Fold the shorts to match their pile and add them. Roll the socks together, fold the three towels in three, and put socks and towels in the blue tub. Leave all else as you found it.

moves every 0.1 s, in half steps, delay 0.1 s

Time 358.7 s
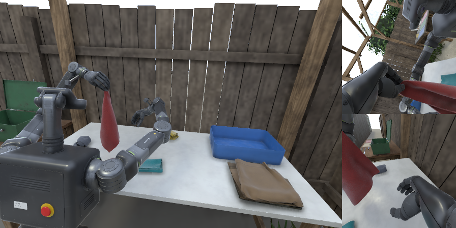C520 R436615506462581456425500566051t515514625i521581625m504580625r488581621l472583610e486595439 L402548476572569509449544574000t518461624i519444627m504448626r487453621l472451609e321584461

R465500501500492500500e472494516
R456500501500490500500 Le496500498
R451500499503490499500
R444496498503488499500
R447500497501488498500
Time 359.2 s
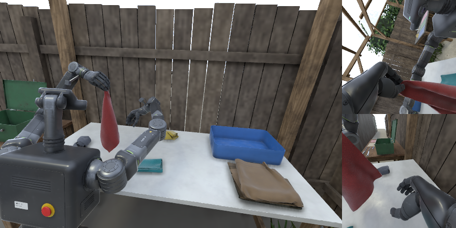C520 R426616507465582454420500560051t515514625i521581625m504580625r488581621l472583610e480593442 L402548476572569509449544574000t518461624i519444627m504448626r487453621l472451609e321583461

R447500497500486500500
R448500496502488501500
R446498495500488500500
R444498494498486499500
R440496492497486501500
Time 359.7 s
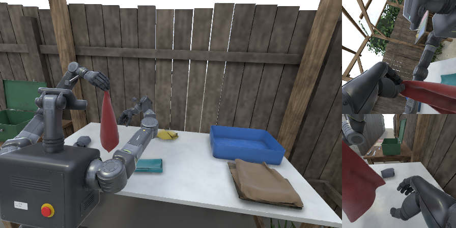C520 R412616507472581449413500549051t515514625i521581625m504580625r488581621l472583610e465593448 L402548476572569509449544574000t518461624i519444627m504448626r487453621l472451609e321583461

R442496489497486503500
R449496483494486504500
R462494476494486504500
R480490470495488502500
R492484462495490502500
